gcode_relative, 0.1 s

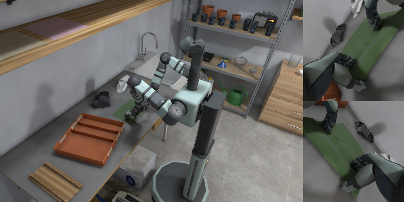R 474 -78 874, -2 2 -100, 99 12 -2, 65, tips 12 0 105, 18 78 105, 3 78 105, -11 79 102. L 470 79 870, -3 -2 -100, -99 14 3, 65, tips 13 0 104, 18 -79 105, 3 -78 105, -10 -79 102. Base. Camera -281 1060 2039, 40 -67 -62, -85 -53 3

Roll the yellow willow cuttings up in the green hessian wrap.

T1 G91 G1 X0.2 Y-0.2 Z-1.7
T2 G91 G1 X0.0 Y0.1 Z-1.4 A0.0 B0.0 C0.0 S65.9
